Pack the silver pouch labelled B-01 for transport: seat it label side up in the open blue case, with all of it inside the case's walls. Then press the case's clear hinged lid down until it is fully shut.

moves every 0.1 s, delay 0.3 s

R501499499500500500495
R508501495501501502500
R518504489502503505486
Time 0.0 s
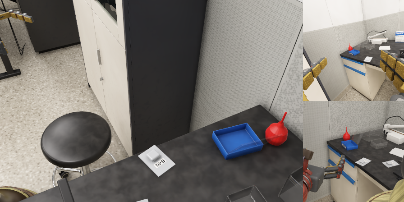C541 R394609452594507468467516407132e326501457

R530508482503504508500
R539511477505505510477
R543513474506506511500
R544513474505507512479
R544513474505507512500
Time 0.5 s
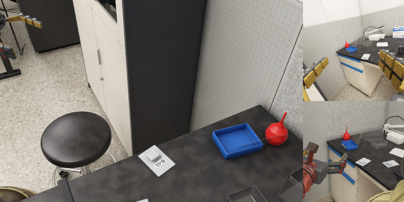C541 R403613447592516464461516409124e332499453

R545513474506507512489
R544513474506506512500
R543513474505506511488
R543515475505506511500
R543517475505506511491
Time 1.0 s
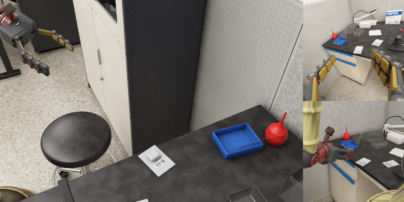C541 R425620434582537456448515416096e350494440

R542517475505505510500
R541518476504505509493
R540519476504505508500
R540521476504504508496
R540522477504504508500
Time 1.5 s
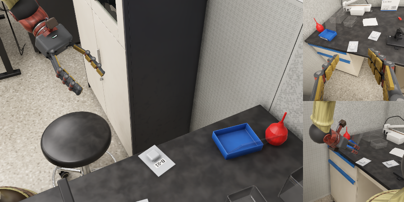C541 R451630419565558451435510425078e366495430

R540522477503504507500
R539524478503504506500
R538525478503503506500
R536526479503502505500
R534525480503502504500
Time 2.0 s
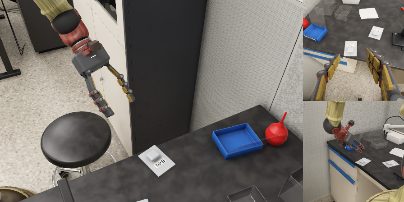C541 R471642408552569450428504431072e385503423

R529522483502502503500
R522516487501501502500
R512509493
R503502498501500500500
R499499500
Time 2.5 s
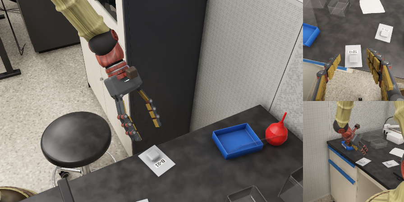C541 R492657396542576450424500435072e403517417

hold
hold
hold
hold
R498496499
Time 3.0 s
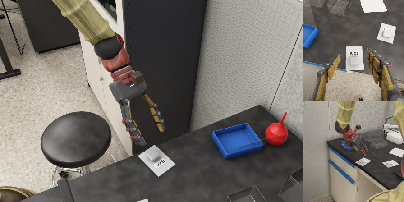C541 R494659395541577451424500436072e405520416

hold
hold
hold
hold
R501511497500500500490
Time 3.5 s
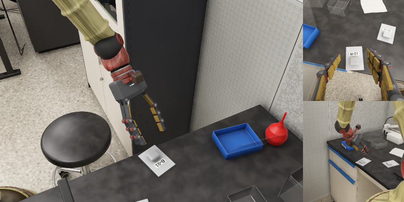C541 R494658395541577451424500435072e405520416

R502523495500500500485
R502531494
R502529495
R500524496
R499516498
R498508499
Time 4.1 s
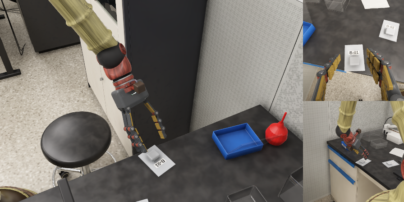C541 R495667394541577451424499436072e409527416

hold
hold
R499498500500500500474
hold
hold
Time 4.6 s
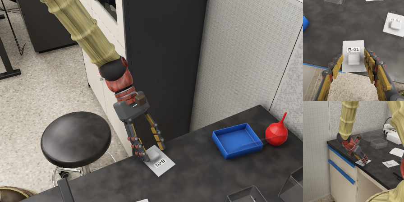C541 R495676393541577451424500436057e412534416

R498498499
hold
hold
hold
hold
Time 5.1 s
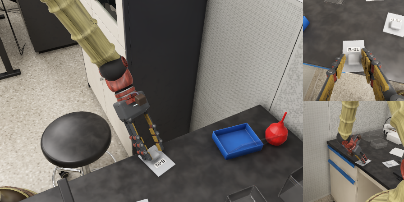C541 R495676393541577451424500436043e412534416

hold
hold
R502486500500497499500
R507473501500494499500
R514464502500489500500
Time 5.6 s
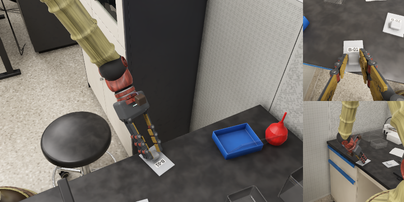C541 R495676393541577451424500436032e412533416

R519466503500485500500
R524474504500483500500
R526484504500482500500
R527491505500482500500
R527494505500482500500
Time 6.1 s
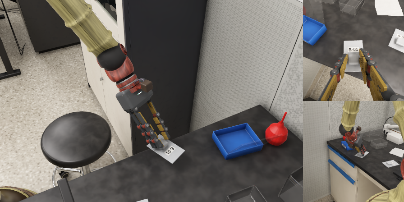C541 R503662394550576459437500422032e408524413

R527497505500482500500
R527498505501481499500
R528498505501481499500
R529497505500481499500
R531498506500482499500
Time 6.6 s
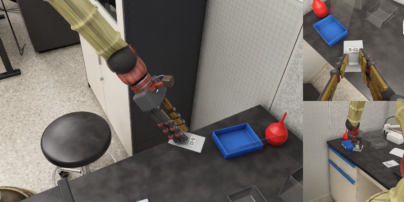C541 R518660397560577478466499406032e409524406

R533498506501482500500
R537498506501481500500
R541498506500481499500
R543499506500482499500
R543498506501484499500
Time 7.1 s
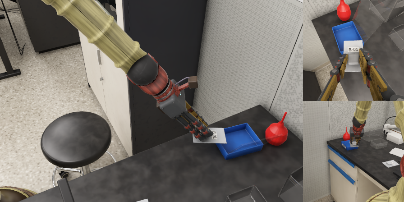C541 R536659400564577500500500400032e415531399

R535497504501488499500
R525497502500492499500
R513497501500496498500
hold
R499497500501500499500
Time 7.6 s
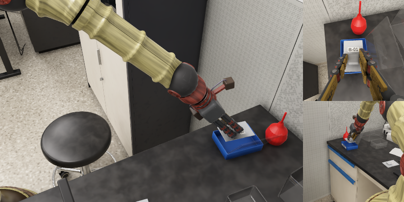C541 R556660403561577517527500404032e425547394

hold
hold
hold
hold
R497497500
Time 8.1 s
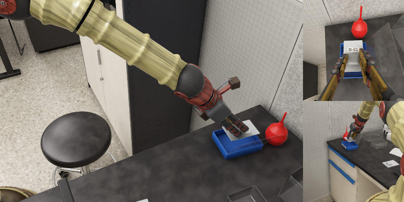C541 R559660403561577520530500405032e427552393

hold
hold
R497498499
hold
hold
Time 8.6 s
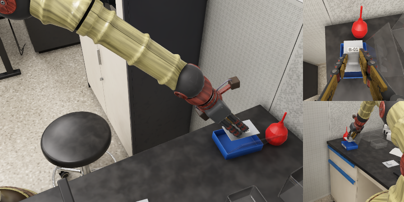C541 R559660404561577520530500405032e427551393

R497510500
R497522500
R497529500
R498523500
R497518499
R497511499500500499515
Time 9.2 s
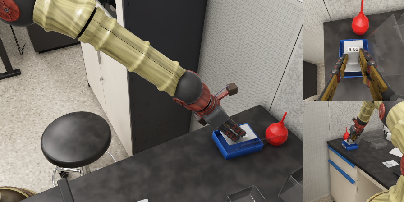C541 R559667404561577520530500405032e427555393

R497505499
hold
hold
hold
hold
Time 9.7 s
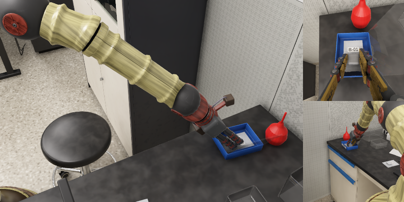C541 R559675404561577520530500405032e429563393

hold
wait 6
R497497499
hold
hold
hold
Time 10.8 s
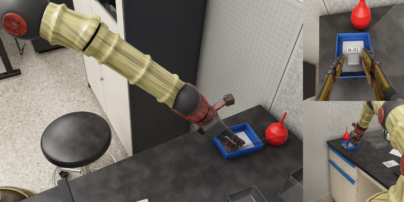C541 R559675404561577520530500405047e429563393

R497486499500500500497
R497473498
R499460494500500499488
R499457489501500499477
R501453484501499498500
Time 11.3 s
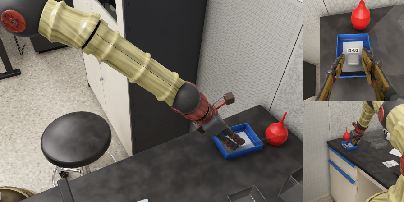C541 R559671403562576519530500405047e428561393

R502454479501499498482
R504460474501500498500
R506467469501500497497
R507478463
R507488460501500498500
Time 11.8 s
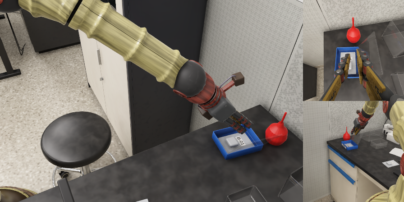C541 R561648396564574521531500405017e425546389

R507499461
R507504465501500498500
R504513475
R501520485
R499523495
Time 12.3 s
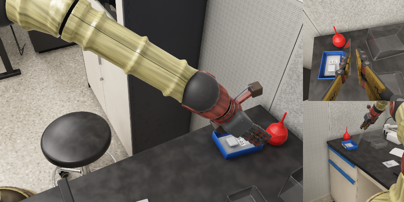C541 R565642376566572522531501405015e424548379

R499519498
R498510499
hold
hold
hold
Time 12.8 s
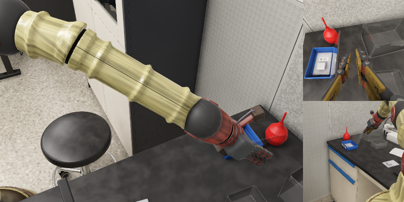C541 R567653370567571522531501405015e426560374

R497498500
hold
R495496506
R492494518
R489491528
R488492534
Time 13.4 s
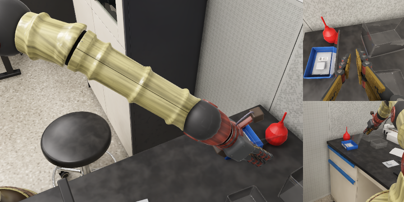C541 R567653370567571522531501405015e426560374

R488494535
R489496536
R490500534
R490505534
R491512531
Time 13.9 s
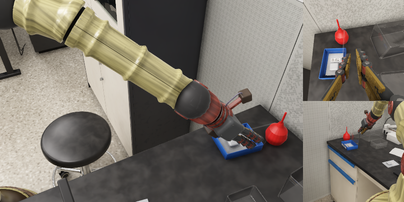C541 R563650383567571522530500405015e425549382

R492518528
R493523524
R495525519
R496523513
R497518506
